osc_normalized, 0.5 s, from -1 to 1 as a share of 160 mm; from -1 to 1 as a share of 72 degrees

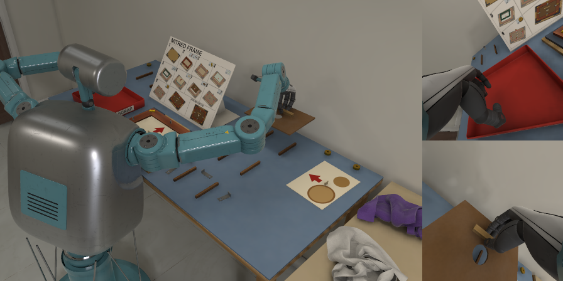R 654 -505 154, 0 1 -100, 92 -38 0, 9, tips 15 35 124, 24 58 125, 7 59 125. L 562 319 82, 0 0 -100, -100 8 0, 27, tips 16 -17 106, 16 -77 108, 6 -43 74. Base. Camera -693 -819 973, 74 34 -58, 42 -91 0

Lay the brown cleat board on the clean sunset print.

[-0.045, 0.100, 0.722, 0.000, 0.000, 0.000, 1.00, 0.000, 0.000, 0.000, 0.000, 0.000, 0.000, 0.000, 0.000, 0.000, 0.000, 0.000, 0.000, 0.000, 0.000, 0.000, 0.43, 0.000, 0.000, 0.000, 0.000, 0.000, 0.000, 0.000, 0.000, 0.000, 0.000, 0.000, 0.000]
